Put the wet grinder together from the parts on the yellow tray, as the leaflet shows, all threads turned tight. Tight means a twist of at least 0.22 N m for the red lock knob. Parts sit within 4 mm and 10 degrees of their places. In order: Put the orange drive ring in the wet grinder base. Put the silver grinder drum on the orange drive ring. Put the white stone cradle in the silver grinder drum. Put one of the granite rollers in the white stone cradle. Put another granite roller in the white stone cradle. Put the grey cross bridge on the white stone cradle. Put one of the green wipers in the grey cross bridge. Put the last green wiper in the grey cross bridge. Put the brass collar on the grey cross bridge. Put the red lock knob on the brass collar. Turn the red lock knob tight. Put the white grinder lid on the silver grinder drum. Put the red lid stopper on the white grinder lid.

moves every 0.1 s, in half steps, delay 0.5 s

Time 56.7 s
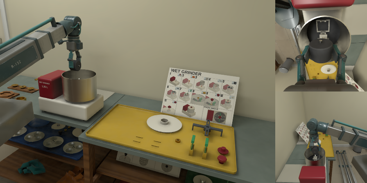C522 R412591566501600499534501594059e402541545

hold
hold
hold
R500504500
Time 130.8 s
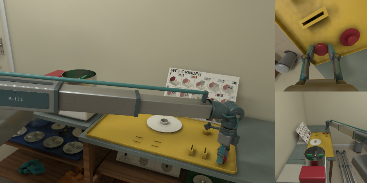C522 R600655455501600500569500572038e575596453

R474414515500492500500
R446400533500484500500
R418404550500478500500
R394416565500472500500
R382430570500470500500
R376440575501468503500
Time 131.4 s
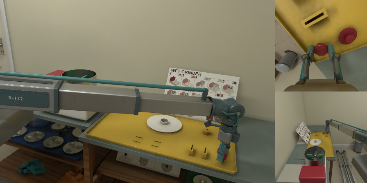C522 R599649456501600500568500573038e573588454

R374448576501468503500
R373450578499466502500
R371452577500466500500
R373452578500466500500
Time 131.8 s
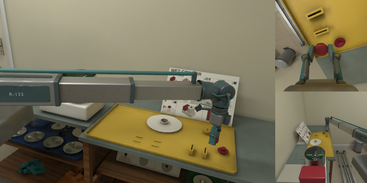C522 R585632465501600500558499582038e556574463

R374452576502466501500
R374454576499466502500
R373452578499466502500
R371454577499466502500
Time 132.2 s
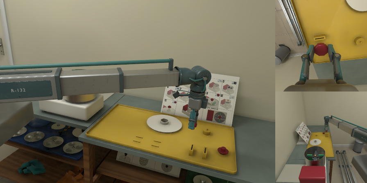C522 R562623478501600500540500592038e535566475

R371454577502466501500
R371456577502466501500
R371458577502466501500
R373460580499466502500
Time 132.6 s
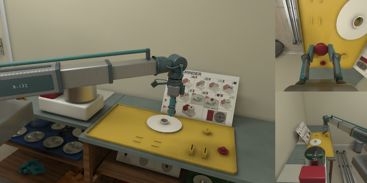C522 R540614492501600500520500598038e513559486

R371462579499466502500
R371464579500466500500
R369466577502466501500
R369468579502466501500
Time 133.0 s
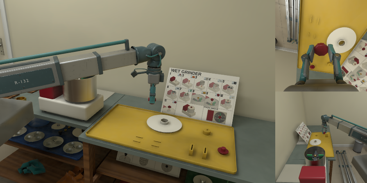C522 R520607504501600500502500600038e496554494

R371468579499466502500
R368472580499466502500
R368474580499466502500
R368478580501466503500
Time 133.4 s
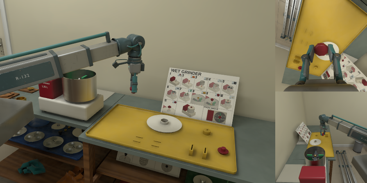C522 R494599520501600500478500598038e470547508

R368480580501464503500
R368482580502464501500
R366486580500464500500
R366492580500464500500
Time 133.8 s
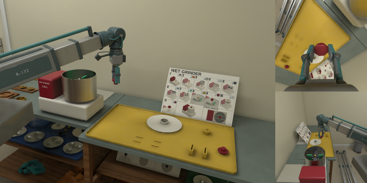C522 R473594532501600500460500592038e454544517

R371498579499466502500
R389520568501472503500
R414540555501478503500
R448550532501486503500
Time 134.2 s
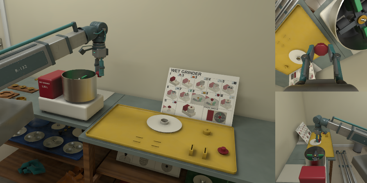C522 R447590548501600500439500579038e429540531

R476546516
R494528505
R500514500
hold
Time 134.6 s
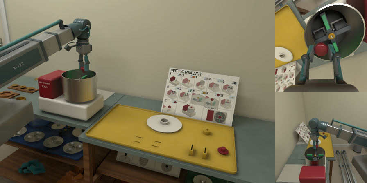C522 R425591562501600500425501566038e412542541

hold
hold
R502506501
R502512501
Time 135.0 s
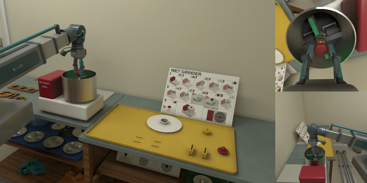C522 R420598565500600500422500563038e410547543

R500518500
R500518500
R500518500
R500514500
R500510500
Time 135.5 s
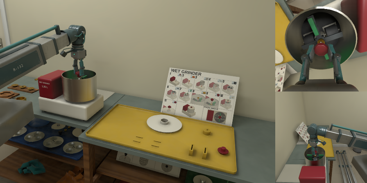C522 R421599564500600500422500563038e410548543

hold
hold
R500502500500534500500
R500502500500570500500
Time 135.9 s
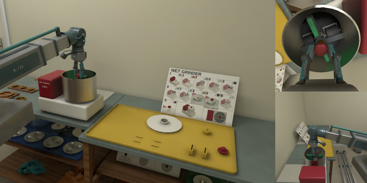C522 R421602565500600500422500563038e410551543

R500502500500604500500
R500502500500620500500
R500502500500630500500
R500502500500632500500
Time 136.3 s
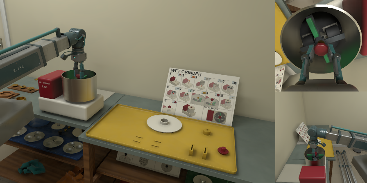C522 R421603565500600500423500563038e410551543

R500502500500634500500
R500502500500634500500
R500502500500634500500
R500502500500634500500
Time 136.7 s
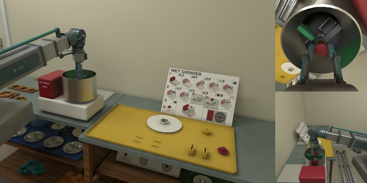C522 R421603565500600500463500593038e410551543

R500502500500634500500
R500502500500634500500
R500502500500634500500
R500502500500634500500
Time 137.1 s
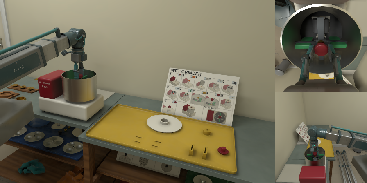C522 R421603565500600500551500586038e409551543

R500502500500634500500
R501502498500634500500
R501500498502634501500
R500500500502634501500
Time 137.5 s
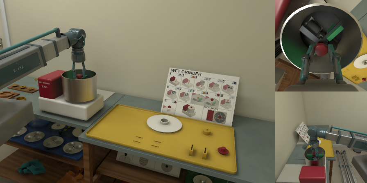C522 R421603565500600500597500523038e409551543

R500500500500634500500
R500500500500634500500
R500500500500632500500
R500500500502632501500
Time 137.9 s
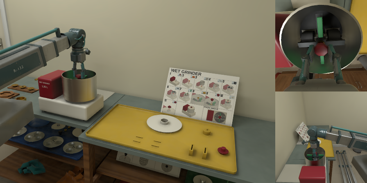C522 R421603565500600500584500446038e410551543

R500500500502632501500
R500500500502634501500
R500500500502634501500
R500500500502632501500
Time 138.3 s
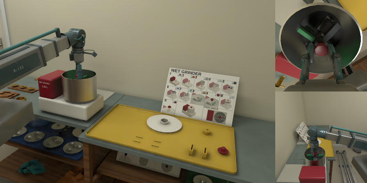C522 R421603565500600500518500402038e409551543

R500500500502632501500
R500500500502630501500
R500500500503618499500
R500500500500598500500
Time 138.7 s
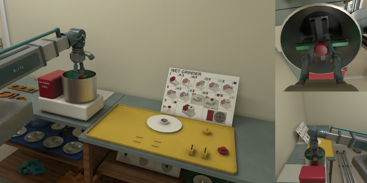C522 R421603565500600500441500419038e410551543

R500500500500568500500
R500500500498540499512
hold
R500500500500506500500
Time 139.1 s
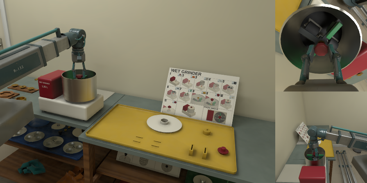C522 R421603565500600500401500485038e410551542

hold
R500500500500496500500
R500500500500466500500
R500500500500432500500
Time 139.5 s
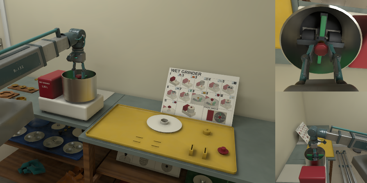C522 R421603565500600500403500525042e410551543

R500500500500398500500
R500500500500380500500
R500500500500370500500
R500500500500366500500
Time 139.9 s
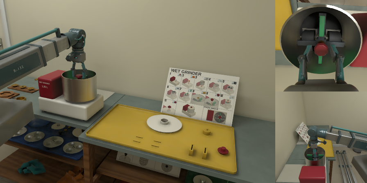C522 R421603565500600500403500524050e410551543

R500500500500366500500
R500500500500366500500
R500500500500366500500
R500500500500366500500
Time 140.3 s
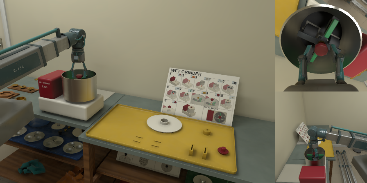C522 R421603565500600500404500474050e410551543

R500500500500366500500
R500500500500366500500
R500500500500366500500
R500500500501366498500
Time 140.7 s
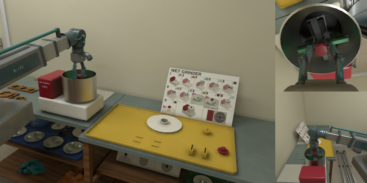C522 R421603565500600500462500407050e410551543

R500500500501366498500
R500500500500366500500
R500500500500366500500
R500500500500366500500
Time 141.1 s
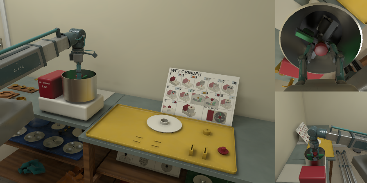C522 R421603565500600500542500409050e410551543

R500500500500366500500
R500500500500366500500
R500500500500366500500
R500500500501368498500
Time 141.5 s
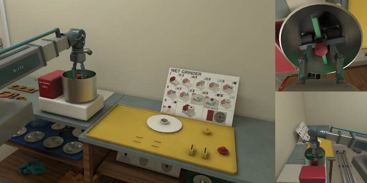C522 R421603564500600500591500459050e409551542

R500500500501382498500
R500500500501400498500
R500500500500432500500
R500500500500460500500
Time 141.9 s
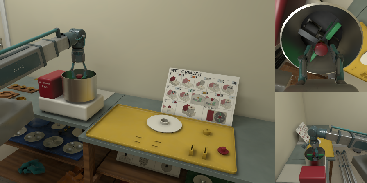C522 R421603565500600500588500547050e410551543

R500500500500482500500
hold
hold
R500500500500500500460
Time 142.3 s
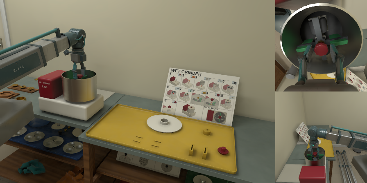C522 R421603565500600501537499593050e410551542

R500500500500500500460
R500500500500500500460
R500500500500500500460
hold
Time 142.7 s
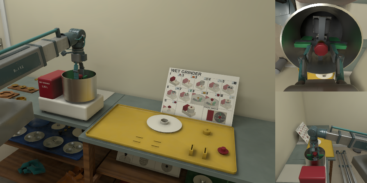C522 R421603565500600501526499597050e410551542

hold
hold
hold
R500500500500534500500
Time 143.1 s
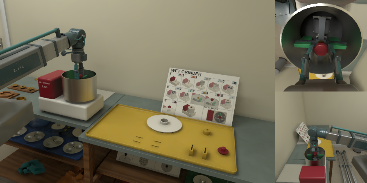C522 R421603565500600501526499597038e410551542

R500500500500570500500
R500500500500606500500
R500500500500622500500
R500500500499630502500
R500500500499632502500
R500500500500634500500
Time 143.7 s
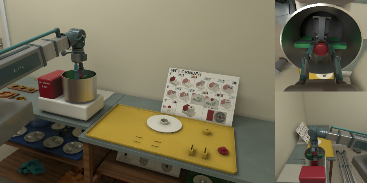C522 R421603565500600501535499594038e409551542

R500500500500634500500
R500500500500636500500
R500500500502634501500
R500500500502634501500
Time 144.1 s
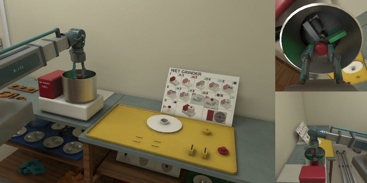C522 R421603565500600500589499546038e409551543

R500500500502634501500
R500500500502634501500
R500500500502634501500
R500500500502634501500
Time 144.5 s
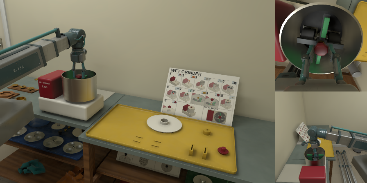C522 R421603565501600500597499476038e409551543

R500500500502636501500
R500500500502636501500
R501498498502634501500
R501498498502634501500
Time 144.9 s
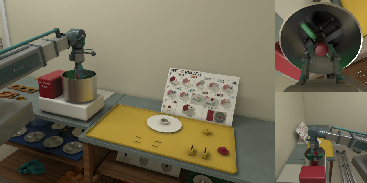C522 R421603565501600500540500408038e409551543

R501498498502634501500
R501498498503634499500
R501498498501632498500
R501498498501618498500
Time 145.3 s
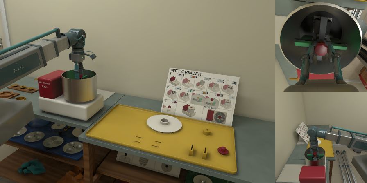C522 R421603565500600499460500408038e410551543

R501498498501600498500
R501498498501568498500
R501498498501540498512
R501498498501518498500
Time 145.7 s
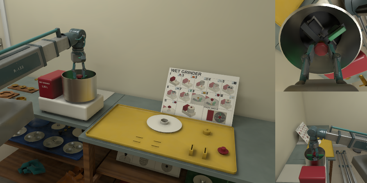C522 R421603565500600500410500457038e410551543

hold
R499500502500502500500
R499500502500494500500
R500500500500466500500
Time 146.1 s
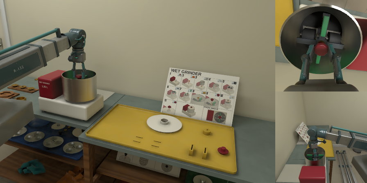C522 R421603565500600500402500521038e410551543

R500500500500432500500
R500500500500398500500
R500500500500380500500
R500500500500370500500
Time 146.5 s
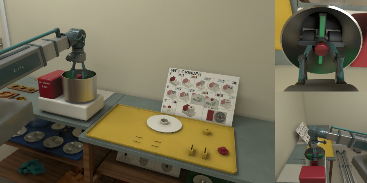C522 R421603564500600500403500526050e410551542

R500500500500366500500
R500500500500366500500
R500500500500366500500
R500500500500366500500
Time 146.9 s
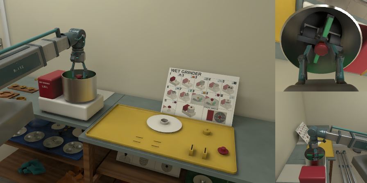C522 R421603565500600500401500483050e410551542

R500500500501366498500
R500500500501366498500
R500500500500366500500
R500500500498366499500
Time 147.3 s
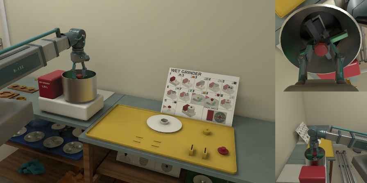C522 R421603564500600500436500423050e410551542

R500500500498366499500
R500500500500366500500
R500500500500366500500
R500500500500366500500
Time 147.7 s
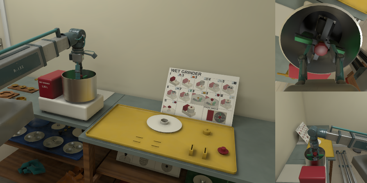C522 R421603564500600501522501403050e410551542

R500500500500366500500
R500500500500366500500
R500500500500366500500
R500500500500366500500
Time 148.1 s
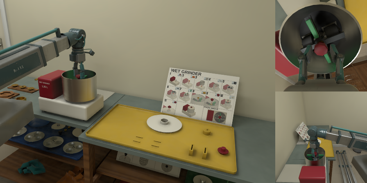C522 R421603564500600500586500450050e410551543

R500500500500368500500
R500500500500382500500
R500500500500400500500
R500500500501432498500
